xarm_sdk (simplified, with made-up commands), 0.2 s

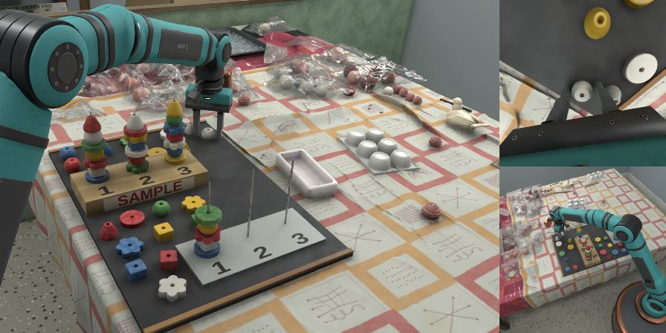R 657 635 26, 0 0 -100, -89 46 0, 47. Camera 337 -487 636, 31 80 -52, 94 -33 7
arm.set_servo_cartesian([656.7, 634.6, 26.5, -180.0, 0.2, -117.4])
arm.set_gripper_position(360)

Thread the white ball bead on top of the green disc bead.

arm.set_servo_cartesian([656.8, 634.7, 26.0, -180.0, 0.1, -117.3])
arm.set_gripper_position(198)
